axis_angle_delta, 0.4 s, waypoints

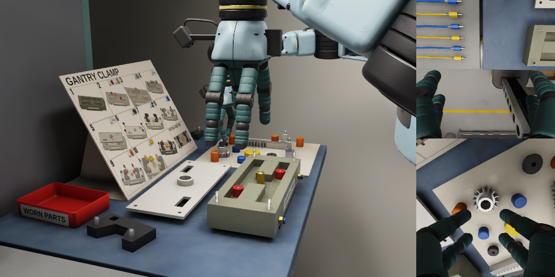R 534 -267 69, -9 4 -100, -42 -91 0, 36, tips 18 -26 131, 19 26 131, -19 26 131, -19 -26 131. L 342 300 238, 0 0 -100, 0 -100 0, 112, tips 19 66 131, 19 -66 131, -19 -66 131, -19 66 131. Base. Camera 200 834 370, 32 -91 -26, -94 -33 0

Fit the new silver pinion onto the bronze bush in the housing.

right position: 0.0 0.0 -3.3; rotation: 0.32 -0.95 0.01 0.4; gripper: 3.6; thumb: 0.0 0.0 0.0; index: 0.0 0.0 0.0; middle: 0.0 0.0 0.0; ring: 0.0 0.0 0.0
left position: 0.0 0.0 0.0; rotation: 0.34 -0.94 0.05 0.1
base: 0.0 0.0 0.0
